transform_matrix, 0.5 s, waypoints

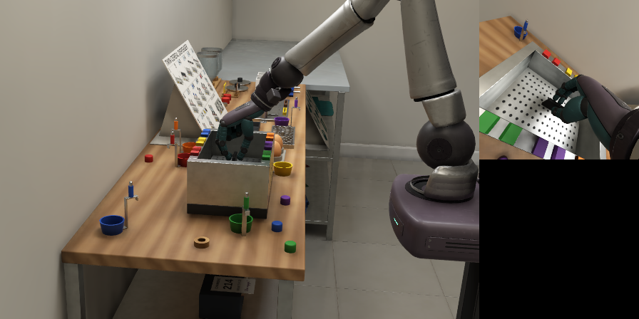R 514 -167 110, 2 1 -100, 100 3 2, 12, tips 15 34 125, 24 61 125, 7 61 126, -10 43 56, -22 42 51. Base. Camera 376 1267 593, 8 -94 -33, -99 -10 3
matrix: -0.029 0.999 0.015 0.514 1.000 0.028 0.013 -0.167 0.012 0.016 -1.000 0.110; gripper: 0.012; thumb: 0.015 0.034 0.125; index: 0.024 0.061 0.125; middle: 0.007 0.061 0.126; ring: -0.010 0.043 0.056; little: -0.022 0.042 0.051
base: 0.000 0.000 0.000

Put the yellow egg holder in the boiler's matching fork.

matrix: 0.106 0.994 0.008 0.481 0.994 -0.106 0.007 -0.253 0.008 0.007 -1.000 0.169; gripper: 0.019; thumb: 0.015 0.029 0.125; index: 0.024 0.064 0.126; middle: 0.007 0.063 0.126; ring: -0.010 0.041 0.063; little: -0.022 0.040 0.058
